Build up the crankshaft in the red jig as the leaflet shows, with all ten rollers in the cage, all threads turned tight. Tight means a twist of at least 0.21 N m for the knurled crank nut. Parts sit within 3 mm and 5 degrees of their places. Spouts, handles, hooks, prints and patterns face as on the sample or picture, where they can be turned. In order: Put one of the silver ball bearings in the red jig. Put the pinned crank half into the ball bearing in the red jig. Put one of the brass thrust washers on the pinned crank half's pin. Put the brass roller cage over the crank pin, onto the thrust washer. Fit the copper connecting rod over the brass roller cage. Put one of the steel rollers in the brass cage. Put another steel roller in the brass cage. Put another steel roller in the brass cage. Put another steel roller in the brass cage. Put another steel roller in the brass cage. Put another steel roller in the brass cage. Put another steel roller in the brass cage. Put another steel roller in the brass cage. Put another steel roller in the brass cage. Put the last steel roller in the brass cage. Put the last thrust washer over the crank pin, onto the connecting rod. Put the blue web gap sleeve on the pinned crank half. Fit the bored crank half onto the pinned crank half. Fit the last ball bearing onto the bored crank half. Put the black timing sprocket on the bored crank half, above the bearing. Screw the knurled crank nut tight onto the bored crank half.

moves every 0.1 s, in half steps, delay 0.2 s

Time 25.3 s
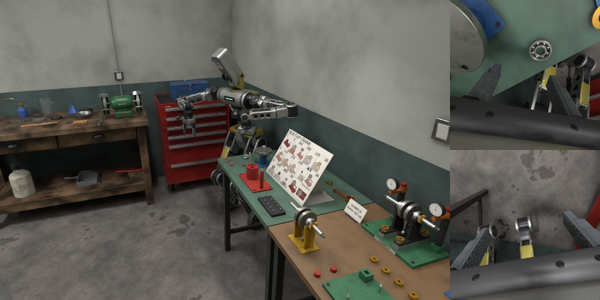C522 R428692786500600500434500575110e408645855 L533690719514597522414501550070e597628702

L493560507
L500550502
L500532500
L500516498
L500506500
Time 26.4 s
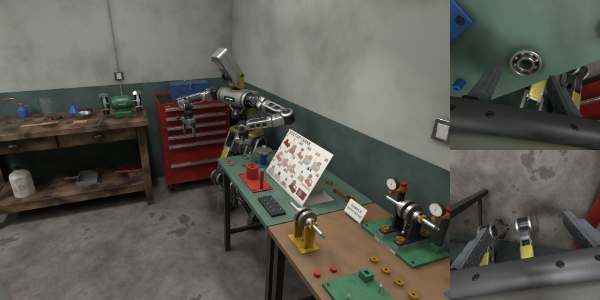C522 R428692786500600500434500575110e408645855 L531706723512597523411500546070e593635700

L500526500
L500516500
L500504500
hold
L500500500500500500475
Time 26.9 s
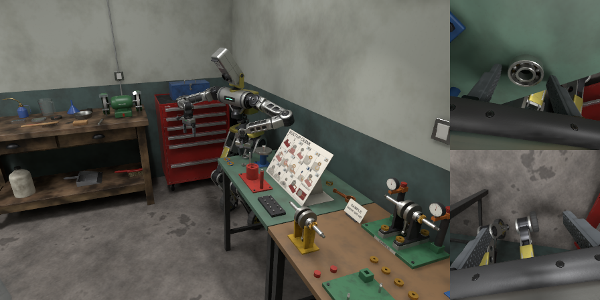C522 R428692786500600500434500575110e408645855 L531711723512597523411500546070e593637700

hold
hold
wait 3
L500486500500500500490
L500470500
L498448498
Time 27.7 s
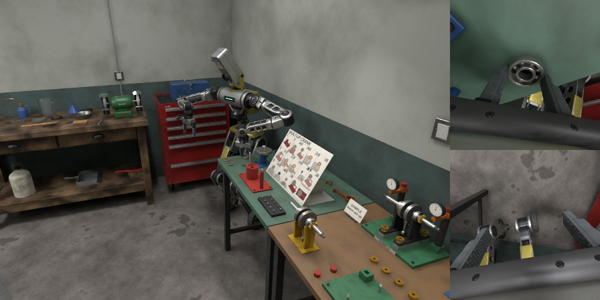C522 R428692786500600500434500575110e408645855 L531711723512597523411500546051e593637700

L497428496
L490414485
L481412473
L471416458
L465422445
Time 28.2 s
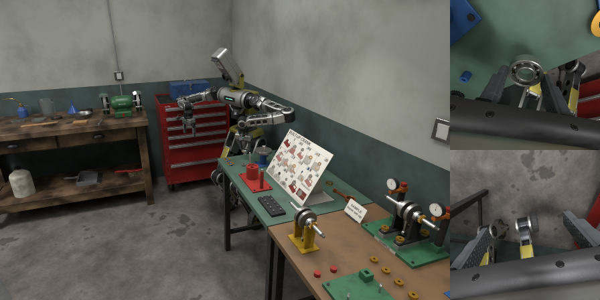C522 R428692786500600500434500575110e408645855 L529693720511597523411500546051e594632700

L466426435
L471430428e458508479
L482438419e464496481
L495448411e473494487
L512462405e485490492
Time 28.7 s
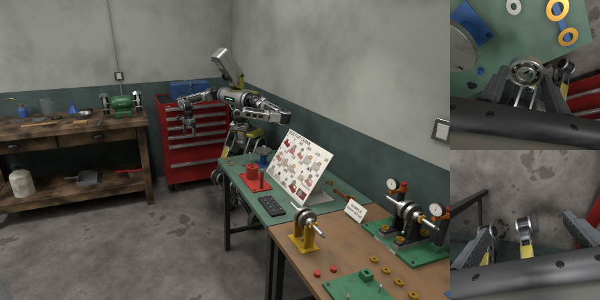C522 R428692786500600500434500575110e408646855 L521672703512597524411499546051e584634695

L525474400e500478498
Re500498502 L531482399e500466498
Re500500502 L533486399e496462498
Re500502500 L535486398e489466495
L535486398e479468493
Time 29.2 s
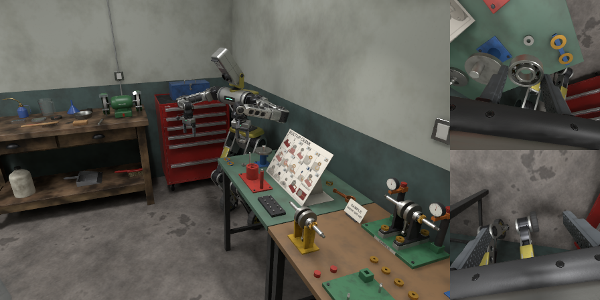C522 R428692786500600500434500575110e408646855 L525663677512596524411499546051e582627693

L535492400e469472490
L532500405e461480487
L525524427e471496492
L516552452
L509566475
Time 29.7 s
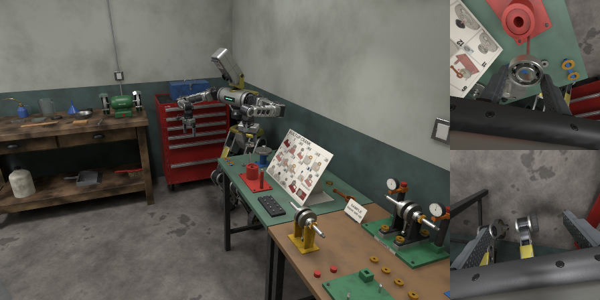C522 R428692786500600500434500575110e408646855 L534661650511596524411499546051e573621691

L503568492
L502566500
L500564500
L500556500
L500546500
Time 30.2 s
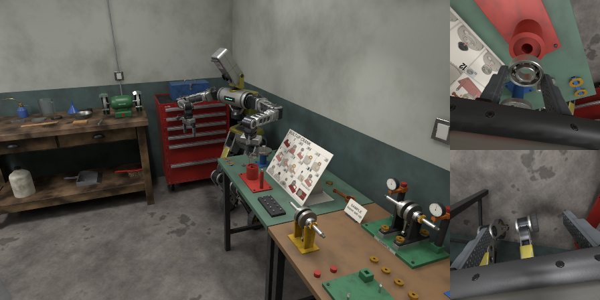C522 R428692786500600500434500575110e408646855 L536679646512597523411500546051e573627690

L500530500
L500516500
hold
hold
hold
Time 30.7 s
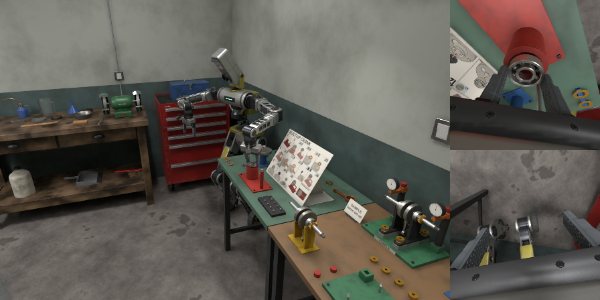C522 R428692786500600500434500575110e408646855 L536688646512597523411500546051e573629690

hold
L502500502
L503502504
L502506502
L500510500
L500510500500500498500
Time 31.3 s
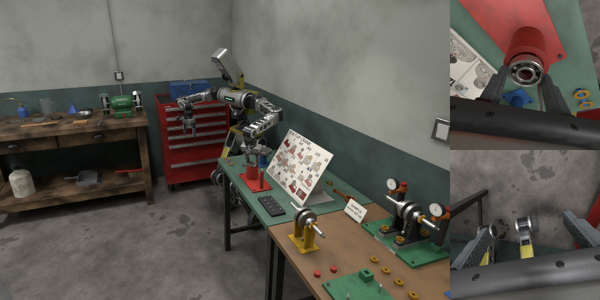C522 R428692786500600500434500575110e408646855 L536689646512597523411500546051e573629691

L500508500
L500508500
hold
hold
L500500500
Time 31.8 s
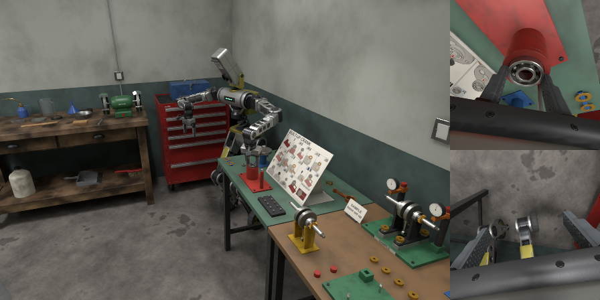C522 R428692786500600500434500575110e408646855 L536691646512596523411500546051e573630690

hold
hold
L500500500500500500511
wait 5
L500488500
L500472500
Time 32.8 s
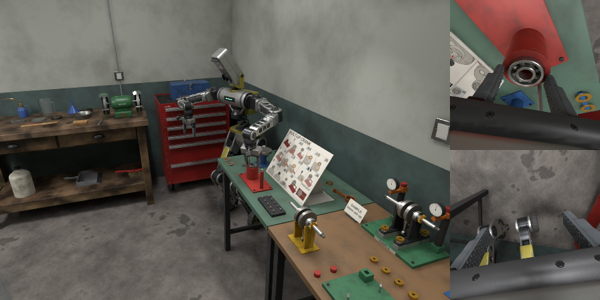C522 R428692786500600500434500575110e408646855 L536691646512596523411500546062e573630690

L500448500
L500428500
L500418500
L501416504500502500500
L508420517498510502500
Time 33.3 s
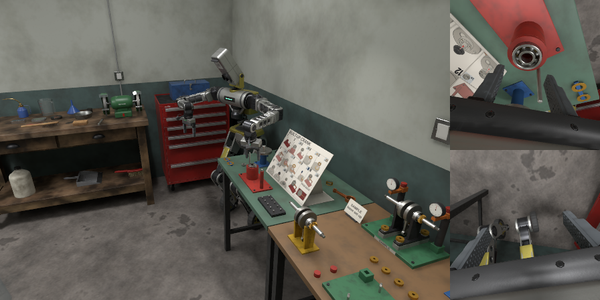C522 R428692786500600500434500575110e408646855 L536676646512597523411500546062e574626691

L520430537495522505480
L533458561495538509500
L540486582492552513500
L543502590490558513500
L545506592492560513500
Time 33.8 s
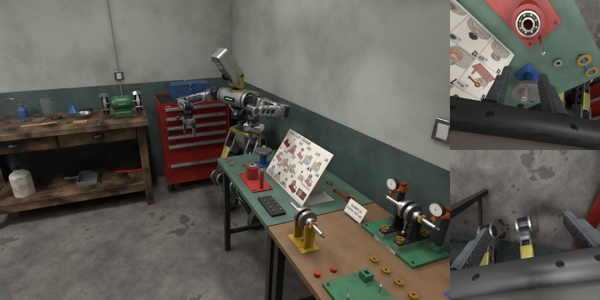C522 R428692786500600500434500575110e408646855 L542661659511598514427498568042e589624697

L543506594492560515500
L541510592492558513500e579524580
L536524581493552511500e565526579
L528540566495542509500e557514578
L517546540499526508500e537500557
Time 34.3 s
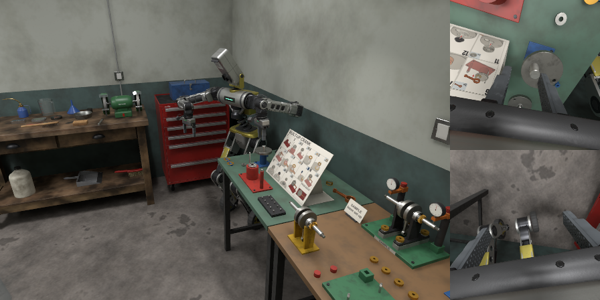C522 R428692786500600500434500575110e408646855 L554664683503600501473500596042e612630717

L510544519501512504500
L503530504
L500516500500500500500
hold
L500502500
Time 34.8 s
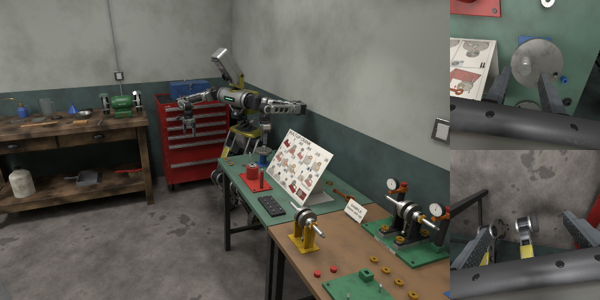C522 R428692786500600500434500575110e408646855 L557674689500600500485500599042e618630726

hold
hold
L500512500500498500500
L502522502500496500500
L504532502
L502536500500498500500
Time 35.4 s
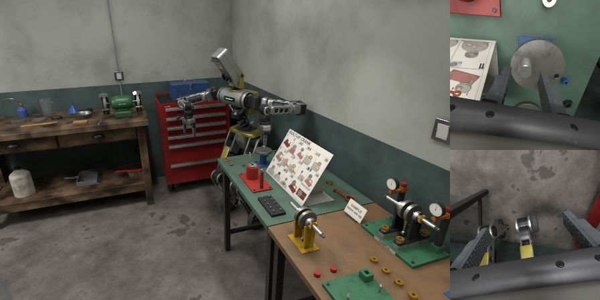C522 R428692786500600500434500575110e408646855 L557676689500600500484500599042e618629727

L500538500
L500536500
L500532500
L500524500
L500512500
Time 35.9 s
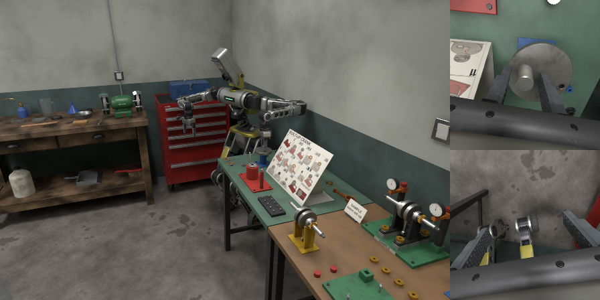C522 R428692786500600500434500575110e408646855 L557686689500600500483500599042e618628727

L500504500
Le498510500
L500500500500500500467
L500500500
hold
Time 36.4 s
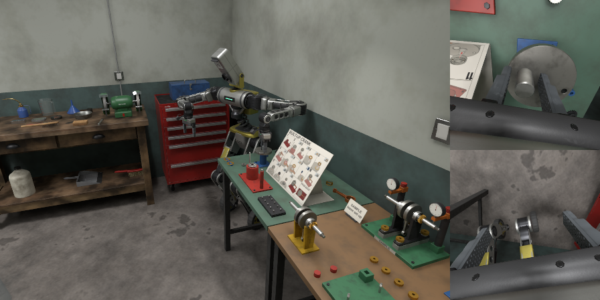C522 R428692786500600500434500575110e408646855 L557688689500600500483500599036e618629727

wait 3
L500490500
L500478500
L500454500
L498434502
L498416502
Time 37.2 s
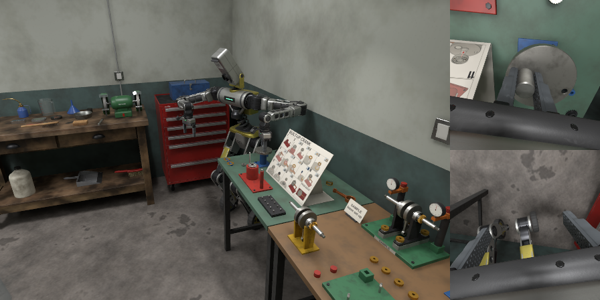C522 R428692786500600500434500575110e408646855 L557683689500600499483501599024e619629728

L498416502
L500422500
L498428498
Re500500502 L493424489500496500500e487482476
L487424474498494500500
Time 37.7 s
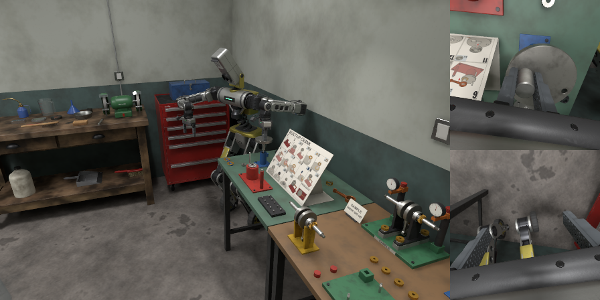C522 R428692786500600500434500575110e408646855 L557665689500600499483501599023e617629725

L479438445496490501500
L470452420491484505500
L463462407489480505500
L460466402490480503500
L460468400490480503500
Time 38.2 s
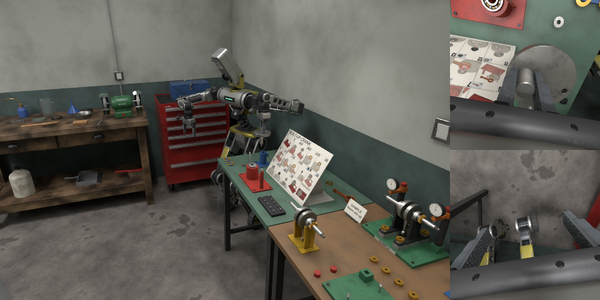C522 R428692786500600500434500575110e408646855 L551651672498600493471507596023e607625712

L462468399489480505500
L462468400489480505500
L463474407491482505500
L469502428500486502500
L480532451508490501500e456496478
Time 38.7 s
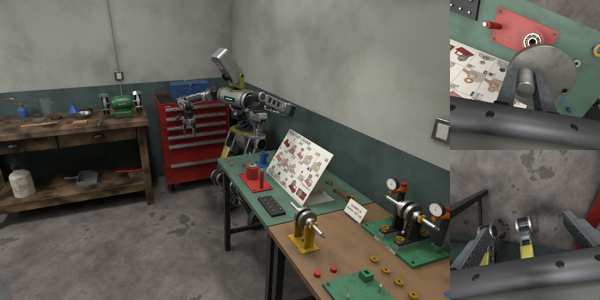C522 R428692786500600500434500575110e408646855 L540646645498599484454514588023e589624697

R500500502 L491550479514494500500
L498552498516498498500
L501546506516500498500
L501536506514500500500
L501518506
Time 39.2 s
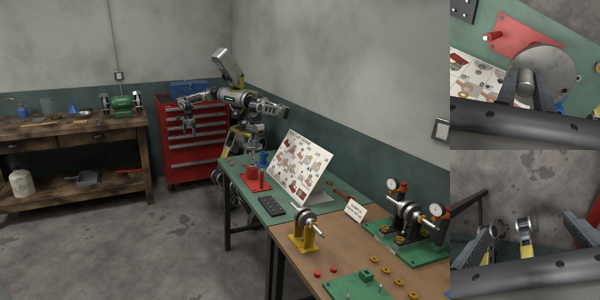C522 R428692786500600500434500575110e408645855 L537661638500600495450504586023e582626694

L500504504506502501500
hold
L500490504
hold
hold
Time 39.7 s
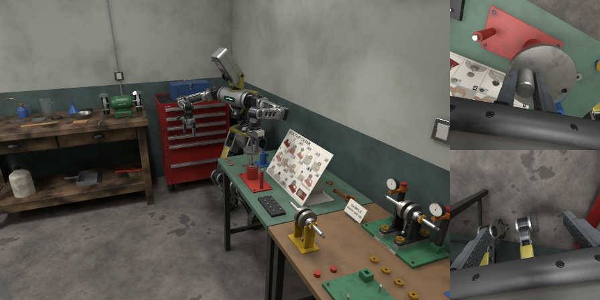C522 R428692786500600500434500575110e408645855 L537665638500600499450501587023e582626694

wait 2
L500488504
L499486506504498500500
hold
L498488504502500502500
L500490502
hold
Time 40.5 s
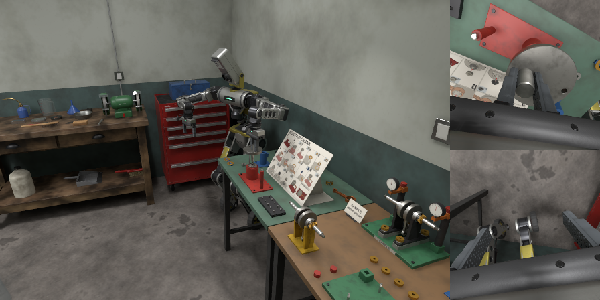C522 R428692786500600500434500575110e408645855 L537665639500600500450500586023e582626694

L500492504
L500494504502502500500
L500500504
L502506502
L501508504
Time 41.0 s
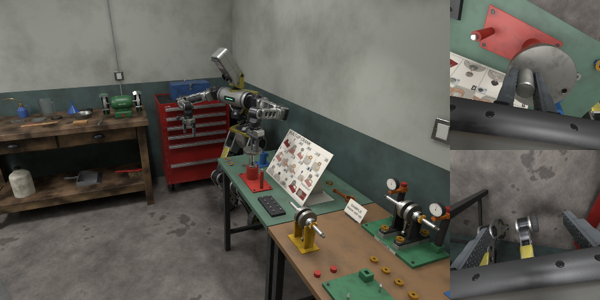C522 R428692786500600500434500575110e408645855 L537666639500600500451500587023e582627694

L500504504
hold
L500492502
hold
L500488504
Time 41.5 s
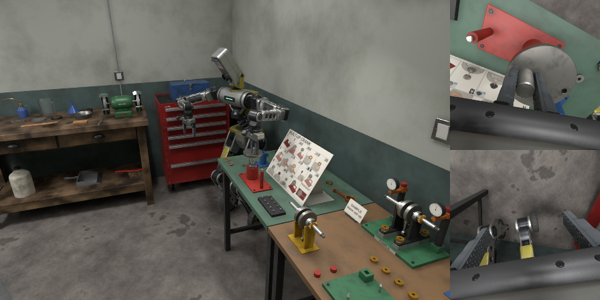C522 R428692786500600500434500575110e408645855 L538670639500600500451500587023e583627694

hold
L500490504
L500494504
L500500504
L500504504
L500506504
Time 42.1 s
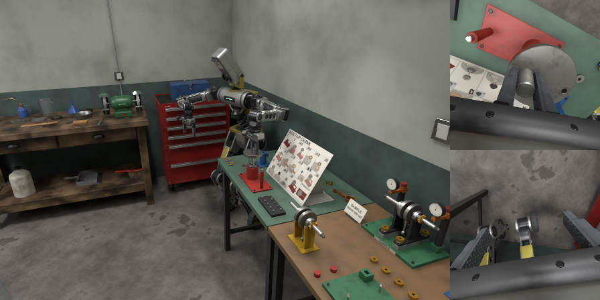C522 R428692786500600500434500575110e408645855 L537670639500600500451500587023e583628694

L500510504
L499518506500500498500
L499524506
L499534506
L499542506
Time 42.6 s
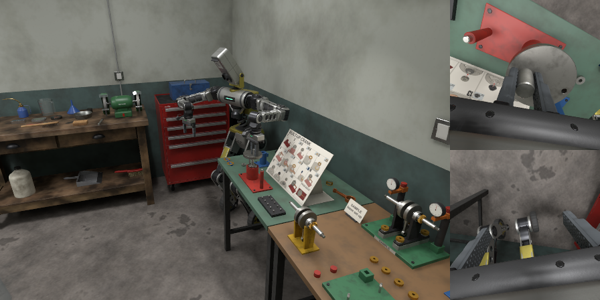C522 R428692786500600500434500575110e408645855 L538672639500600499450501587023e583628694

L499550506
L499552506
L499550506
L499542506
L499534506
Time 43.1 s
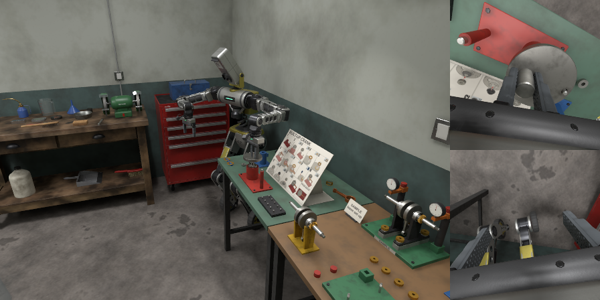C522 R428692786500600500434500575110e408645855 L538678639499600499450500587023e584629695

L499528506
hold
hold
L499524506
L497526506504500497500
L497528506
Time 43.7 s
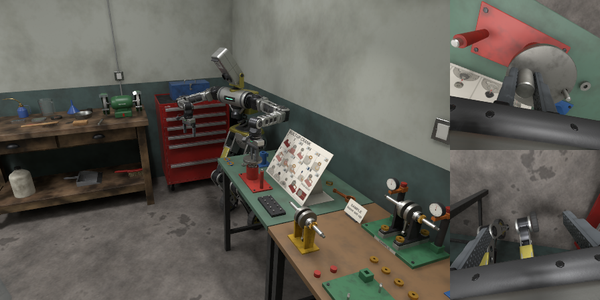C522 R428692786500600500434500575110e408645855 L538680639499600499450500587023e584629695

L497528506
L497528506
L497530506
L497530506
L497530506
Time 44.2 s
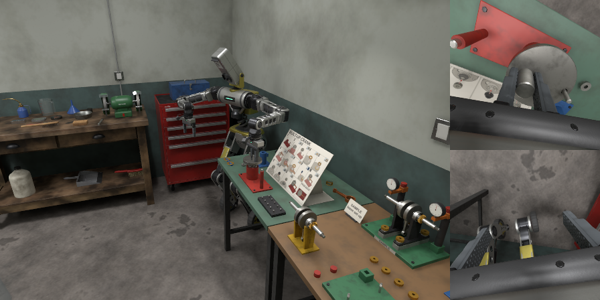C522 R428692786500600499434500575110e408645855 L537681639500600500450500587023e583630694

hold
L497532506
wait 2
L497528506
L497520506
L498512504
L500502504
L500494504502500500500
L500488504
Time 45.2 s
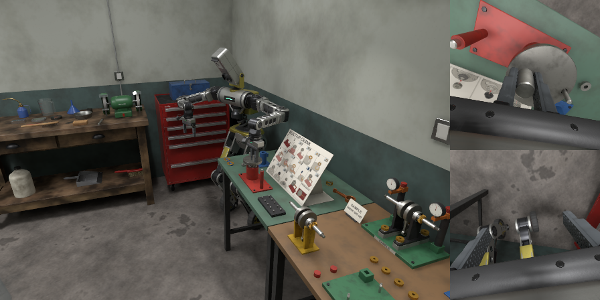C522 R428692786500600500434500575110e408645855 L537681639500600500450500587023e583630694

L498490504
L498496504
L497500506502500500500
L497506506
L499510506
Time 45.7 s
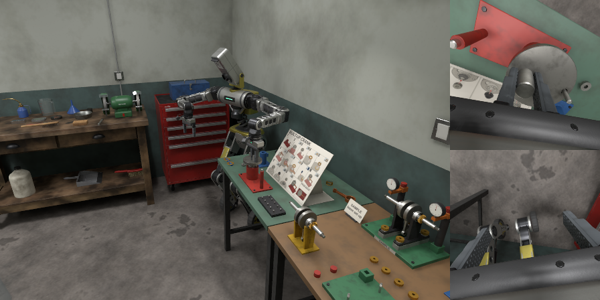C522 R428692786500600500434500575110e408645855 L537681639500600500450500587023e583630694

L499514506
L499516506502500498500
L497520506
L497522506
L497524506
L499526506
L499530506
hold
L497532506
hold
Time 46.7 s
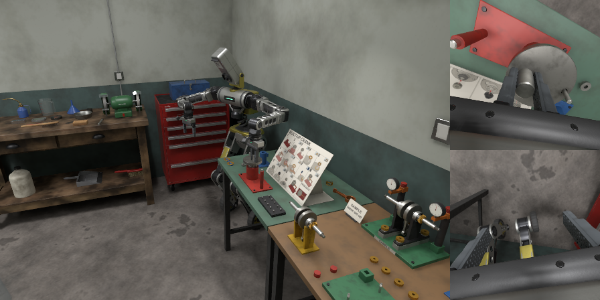C522 R428692786500600499434500575110e408645855 L537681639500600500450500587023e583630694

hold
L497526506
L498520504
L500512504
L500502504
L500494504500500500500
L500488502
L500490502
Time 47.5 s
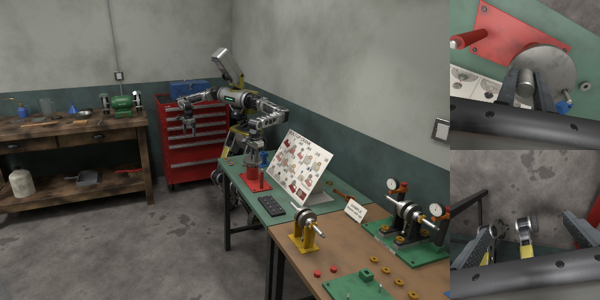C522 R428692786500600500434500575110e408645855 L537681639500600501450500587023e583630694

L500496504
L500502504502500500500
L500506504
L500510504
L499514506
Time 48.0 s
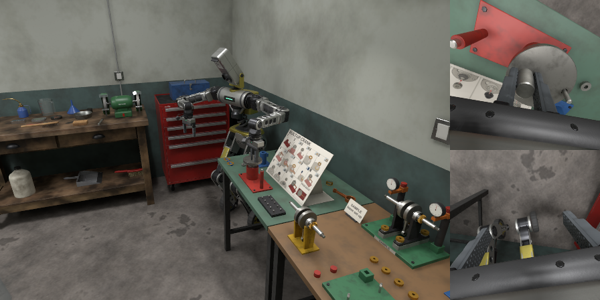C522 R428692786500600500434500575110e408645855 L537681639500600500450500587023e583630694

L500516504
L500520504
L500522504
L500524504
L500526504502500496500
L500528504
L500530504
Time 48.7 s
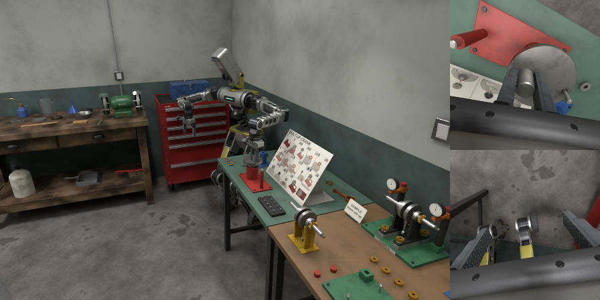C522 R428692786500600499434500575110e408645855 L537681639500600500450499587023e583630694

L500532504
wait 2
L499526506
L497520506
L497512506500502498500
L497502506
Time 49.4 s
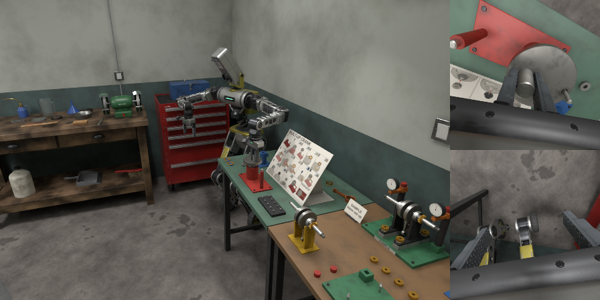C522 R428692786500600500434500575110e408645855 L537681639500600501450499586023e583630694

L498494504500500500500
L497488506
L497490506
L497496506
L497502506
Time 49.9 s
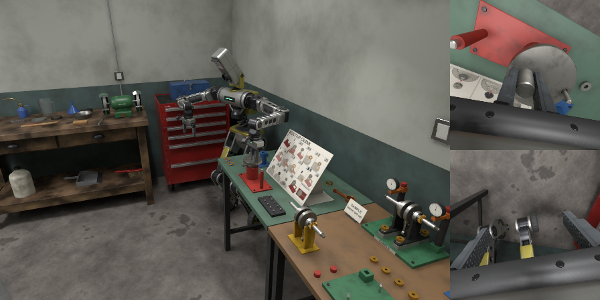C522 R428692786500600500434500575110e408645855 L537681639500600500450500587023e584630694

L497506506
L497510506502500498500
L497514508
L497516508
L497518508
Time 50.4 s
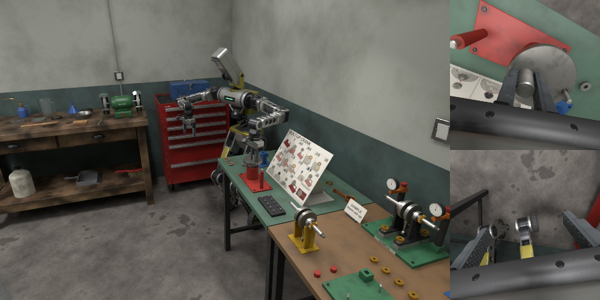C522 R428692786500600500434500575110e408645855 L537681639500600500450500587023e583630694

L497522508
L497524508
L497526506
L497528506
L497530506
L497532508
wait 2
L497526506
L497520506
L497512506
L499502506
L499494506502500500500
